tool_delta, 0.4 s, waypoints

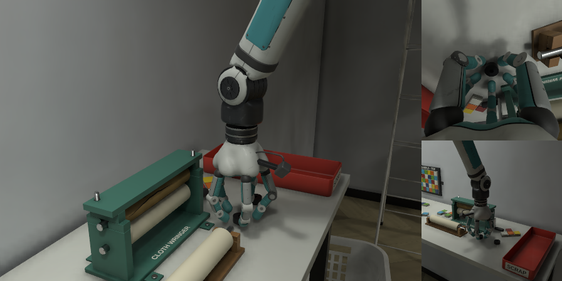R 56 382 705, 0 100 0, -98 0 18, 47, tips 0 -32 147, 30 -10 146, 19 26 146, -18 25 146, -29 -10 146. Camera 409, 0 32 95, 100 0 0

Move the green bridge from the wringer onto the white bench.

R509513337499500505519t500491500i509497500m505507501r494508500l490497501
